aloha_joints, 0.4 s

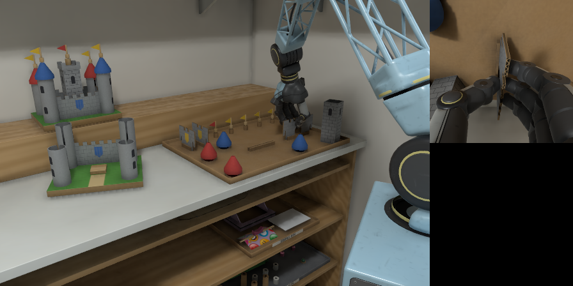R joints 20 30 -31 106 -2 35 -21, 499 -537 70, -6 -35 -94, 92 -38 9, 0, tips 0 -12 176, 30 11 178, 0 10 178, -30 11 178. Torso joints 395. Camera 115 728 455, 47 -81 -34, -87 -50 -2
[0.349, 0.527, -0.544, 1.845, -0.040, 0.614, -0.362, 0.00, 0.000, -0.012, 0.176, 0.030, 0.011, 0.178, 0.000, 0.010, 0.178, -0.030, 0.011, 0.178, 0.395]

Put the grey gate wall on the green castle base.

[0.316, 0.477, -0.563, 1.826, -0.063, 0.685, -0.345, 0.00, 0.000, -0.004, 0.173, 0.030, 0.008, 0.177, 0.000, 0.005, 0.176, -0.030, 0.007, 0.177, 0.395]
